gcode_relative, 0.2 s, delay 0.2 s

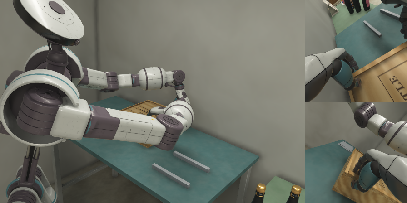R 534 436 132, -18 25 -95, -56 77 31, 33, tips 21 30 153, 30 84 155, 5 84 154. L 732 581 132, -18 24 -95, -56 77 30, 32, tips 21 -32 153, 30 -85 154, 6 -85 154. Base. Camera 183 -1071 930, 20 90 -38, 98 -20 4

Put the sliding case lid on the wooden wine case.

T1 G91 G1 X0.2 Y-0.6 Z19.7 A0.0 B0.0 C0.0 S31.8
T2 G91 G1 X0.1 Y0.1 Z21.1 A0.0 B0.0 C0.0 S32.4
